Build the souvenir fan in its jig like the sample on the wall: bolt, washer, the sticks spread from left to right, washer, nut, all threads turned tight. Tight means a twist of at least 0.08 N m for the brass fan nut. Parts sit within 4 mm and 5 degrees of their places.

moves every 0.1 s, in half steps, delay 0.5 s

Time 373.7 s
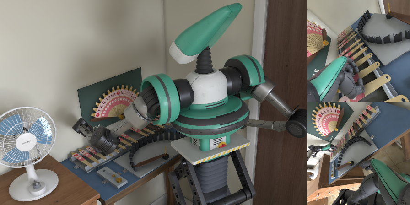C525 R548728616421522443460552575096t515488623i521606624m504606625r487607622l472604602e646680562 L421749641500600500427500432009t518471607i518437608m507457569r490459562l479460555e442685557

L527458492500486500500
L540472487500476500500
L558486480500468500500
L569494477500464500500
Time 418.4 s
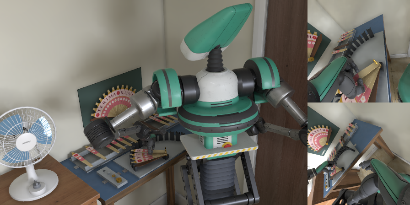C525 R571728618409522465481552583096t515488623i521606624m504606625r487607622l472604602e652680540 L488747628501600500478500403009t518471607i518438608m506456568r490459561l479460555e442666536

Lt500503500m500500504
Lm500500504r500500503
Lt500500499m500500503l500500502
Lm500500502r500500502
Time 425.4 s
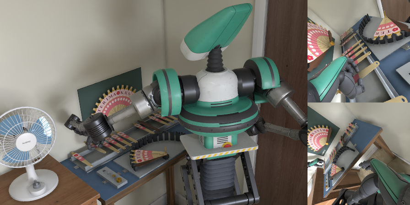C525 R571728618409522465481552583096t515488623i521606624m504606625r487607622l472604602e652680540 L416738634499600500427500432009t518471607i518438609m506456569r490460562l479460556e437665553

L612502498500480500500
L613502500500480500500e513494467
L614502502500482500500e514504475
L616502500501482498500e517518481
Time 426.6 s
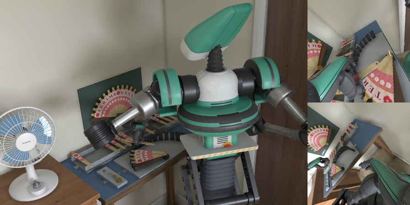C525 R571728618409522465481552583096t515488623i521606624m504606625r487607622l472604602e652680540 L479735632499600500457500410009t518471607i518438609m506456568r490459561l479460555e444666533

hold
hold
hold
hold
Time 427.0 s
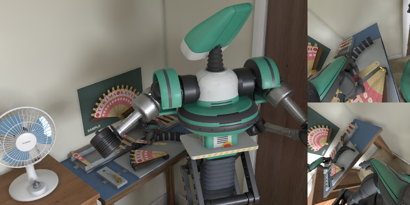C525 R571728618409522465481552583096t515488623i521606624m504606625r487607622l472604602e652680540 L490737632500600500463500407009t518471607i518438609m506456568r490459561l479460555e448674533

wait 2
L498502499502500501500
L496504495502500504500
L496508492502500507500
L498510493502498507500
L499512494
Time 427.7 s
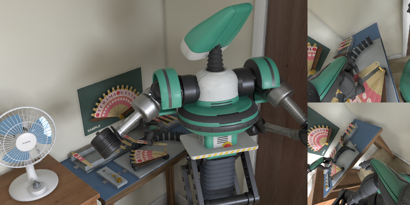C525 R571728618409522465481552583096t515488623i521606624m504606625r487607622l472604602e652680540 L490737632500600500463500407009t518471607i518438609m506456568r490459561l479460555e449674533

L500512497500500503500
L500512500
hold
L500504500
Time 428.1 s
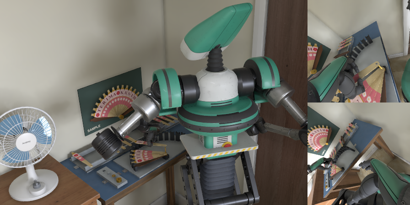C525 R571728618409522465481552583096t515488623i521606624m504606625r487607622l472604602e652680540 L489738631496600502464500407009t518471607i518438609m506456568r490459561l479460555e450675531

hold
hold
hold
L500510500
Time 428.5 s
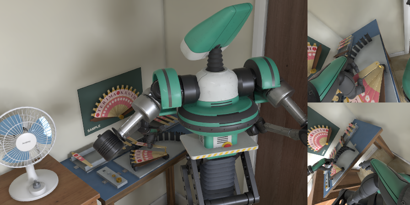C525 R571728618409522465481552583096t515488623i521606624m504606625r487607622l472604602e652680540 L489740631495600502464500407009t518471607i518438609m506456568r490459561l479460555e451676531

L500518500
L500528500500500497500
L500530500
L500524500
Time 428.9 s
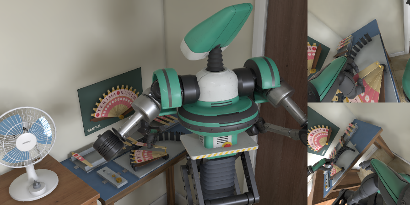C525 R571728618409522465481552583096t515488623i521606624m504606625r487607622l472604602e652680540 L489740631495600502464500407009t518471607i518438609m506456568r490459561l479460555e451676531

L500514500i500503499
L500508500t500499500i500501500
Lt500501500i500499500
Lt500502500
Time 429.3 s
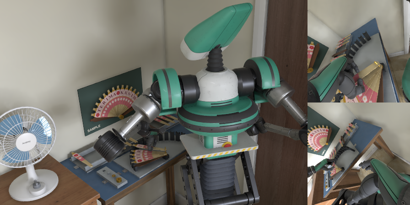C525 R571728618409522465481552583096t515488623i521606624m504606625r487607622l472604602e652680540 L489745631496600502464500407009t518471607i518438609m506456568r490459561l479460555e452677531

L500500500t500503500i500498500
Lt499506500i499492499m500500503r500500502l500500502
Lt499504500i499493499m500500504l500501502
Lt500502499m500500504r500500502l500501503
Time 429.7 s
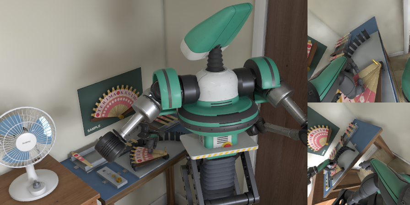C525 R571728618409522465481552583096t515488623i521606624m504606625r487607622l472604602e652680540 L489747631496600502464500407009t517471607i518438609m506456568r490459561l479460555e452678531

Lm500500503r500500502
Lt500499500r500500502
Lr500500502l501500502
hold
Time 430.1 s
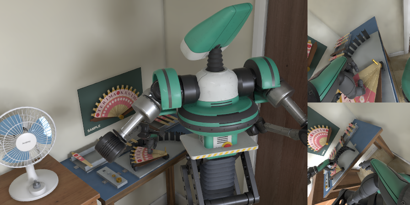C525 R571728618409522465481552583096t515488623i521606624m504606625r487607622l472604602e652680540 L489747631496600502464500407018t517477607i517431608m506456571r490459562l478460556e452678531

Lr500501501
L500500500r500501501
L500494500
L500486500
L500472500
L500462500
L500456500
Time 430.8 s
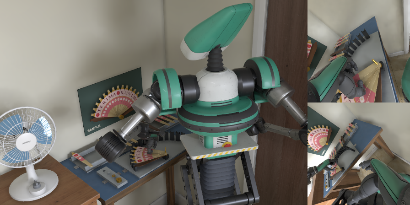C525 R571728618409522465481552583096t515488623i521606624m504606625r487607622l472604602e652680540 L489747631496600502464500407018t517476607i517430608m506456574r490460566l479461560e452678531

L500458500
L499468502
L499480502
L499490502
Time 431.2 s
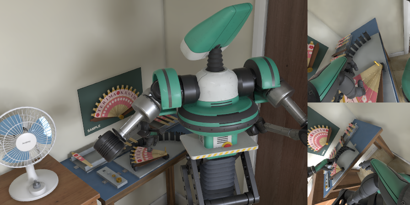C525 R571728618409522465481552583096t515488623i521606624m504606625r487607622l472604602e652680540 L489741631496600502464500407018t517476607i517430608m506456574r490460566l479461560e451676531

hold
hold
hold
B502499495
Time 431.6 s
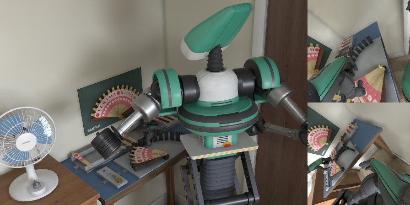C525 R571728618409522465481552583096t515488623i521606624m504606625r487607622l472604602e652680540 L488735631496600502464500407018t517476607i517430608m506456574r490460566l479461560e449673531

B506496481
B511493463
B514491451
B514491451
B511493463
B505497482
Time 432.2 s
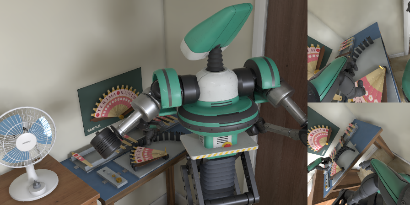C525 R571728618408522466482552583096t515488623i521606624m504606625r487607622l472604602e652680539 L489734632496600502463500407018t517476607i517430608m506456574r490460566l479461560e448673534

hold
hold
hold
hold
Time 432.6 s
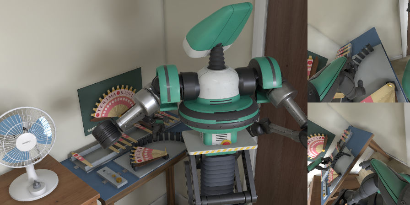C525 R581728623405522478493552585096t515488623i521606624m504606625r487607622l472604602e650680533 L501734647496600502451500413018t517476607i517430608m506456574r490460566l479461560e447673555

hold
hold
hold
hold
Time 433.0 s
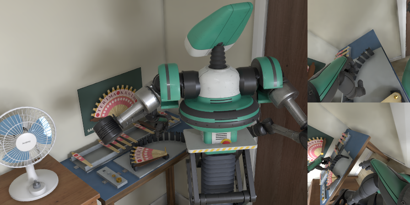C525 R581728622405522480494552585096t515488623i521606624m504606625r487607622l472604602e649680533 L502734648496600503449500414018t517476607i517430608m506456574r490460566l479461560e447673555

L502500513500502500500
L507502529500504500500
L512504554498506499500
L514504576499510497500
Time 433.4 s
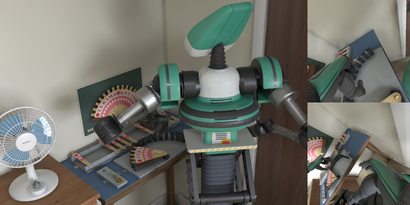C525 R582728623404522480494552585096t515488623i521606624m504606625r487607622l472604602e649680533 L502734649496600502450500414018t517476607i517430608m506456574r490460566l479461560e447673555

L517502595499512497500
L520504606499514497500
L523502613499514497500e542560602
L525502614501516498500
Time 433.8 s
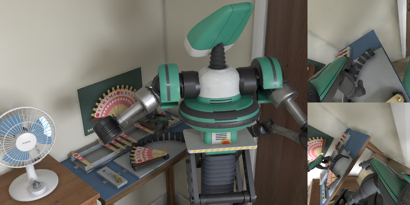C525 R581728622404522480494552585096t515488623i521606624m504606625r487607622l472604602e649680533 L503735652496600502448500415018t517476607i517430608m506456574r490460566l479461560e446675562

L525502614501516498500
L523504613501514498500
L522504612499514497500
L519508608499514497500
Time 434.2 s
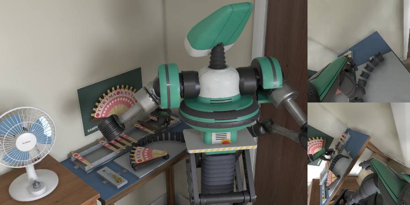C525 R581728623405522480494552585096t515488623i521606624m504606625r487607622l472604602e649680533 L507735672498600501441499419018t517476607i517430608m506456574r490460566l479461560e451685583

L511516597501512498500
L499528581503508499500
L485538562503504499500
L475542546
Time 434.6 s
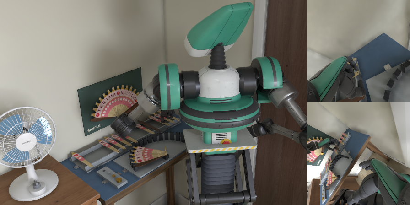C525 R581728623404522480494552585096t515488623i521606624m504606625r487607622l472604602e649680533 L512736695499600500433499426018t517476607i517430608m506456574r490460566l479461560e463691604

L473534533
L479522523
L485512515
L491504509
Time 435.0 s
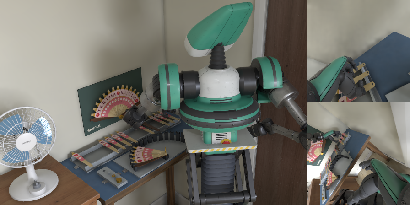C525 R582728623404522480494552585096t515488623i521606624m504606625r487607622l472604602e649680533 L514739714500600500427500432018t517476607i517430608m506456574r490460566l479461560e474690620

hold
hold
hold
hold
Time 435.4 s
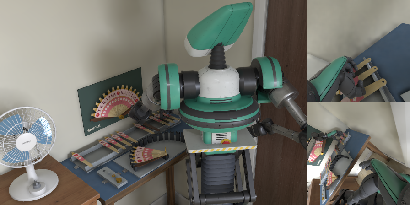C525 R581728623404522480494552585096t515488623i521606624m504606625r487607622l472604602e649680533 L509745721500600500427500432018t517476607i517430608m506456574r490460566l479461560e478688624

hold
L499506502500502500500
L497510505
L496516507
L494520506
L496518503
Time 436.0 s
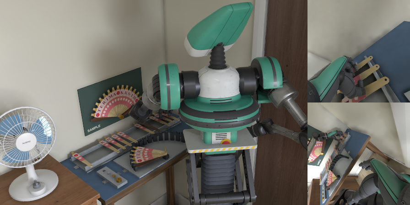C525 R581728623404522480494552585096t515488623i521606624m504606625r487607622l472604602e649680533 L508745722500600501427501432018t517476607i517430608m506456574r490460566l479461560e478688625

L499512502
hold
hold
Lt500498500i500503500
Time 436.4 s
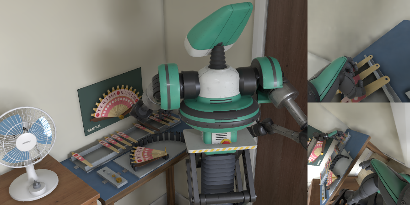C525 R581728623404522480494552585096t515488623i521606624m504606625r487607622l472604602e649680533 L508748723500600500426501432018t517476607i517430608m506456574r490460566l479461560e479687626

Lt501495500i501505500
Li501505500
L500502500i500505500
Li500505500
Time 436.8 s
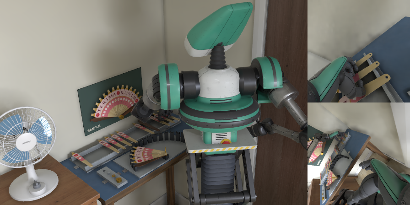C525 R581728622404522480494552585096t515488623i521606624m504606625r487607622l472604602e649680533 L507750723500600501427501432018t517476607i517430608m506456574r490460566l479461560e480687627

Lt500499500i500505500
Li500501500
Lt500499499i501502499m500500499r500500499l500500499
Lm500500497r500500497l500500498
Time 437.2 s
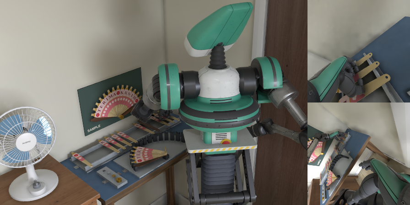C525 R581728623404522480494552585096t515488623i521606624m504606625r487607622l472604602e649680533 L507750723500600501427501432010t518471607i518436608m506456574r490460566l479461560e480687627

Lt500498499i501504499l500500497
Lm500500497r500500497
Lm500500497r500499498l500499498
Li500504498r500499498
L500500500
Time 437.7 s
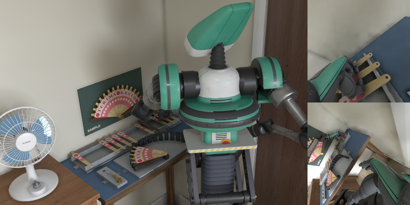C525 R581728623404522480494552585096t515488623i521606624m504606625r487607622l472604602e649680533 L507750723500600501427501432009t518471607i518438608m506456572r490460565l479461559e480687627

L500494500
L500484500
L500466500
L498452499
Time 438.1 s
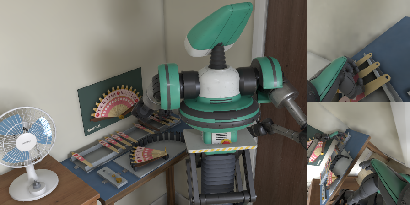C525 R581728622404522480494552585096t515488623i521606624m504606625r487607622l472604602e649680533 L507750723500600501427501432009t518471607i518438609m507456569r490459562l479460556e480687627

L498444492
L495444479
L491458457498496499500
L487474432498492499500
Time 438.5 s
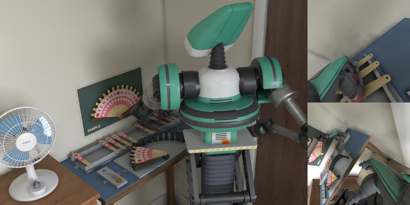C525 R581728623404522480494552585096t515488623i521606624m504606625r487607622l472604602e649680533 L507746723500600501426501432009t518471607i518438609m507456568r490459561l479460556e479687626

L483488409498492499500
L480496394500490500500
L479502387500490500500
L480504385498490499500
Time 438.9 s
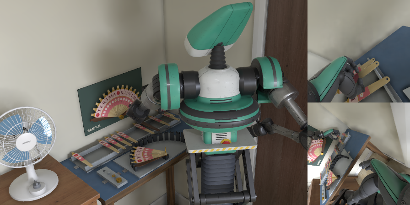C525 R582728623404522480494552585096t515488623i521606624m504606625r487607622l472604602e649680533 L506735718500600501427501431009t518471607i518438609m507456568r490459561l479460556e472687621

L479504387498490499500
L479504387498490499500
L478504386498490499500
L477504387498490499500
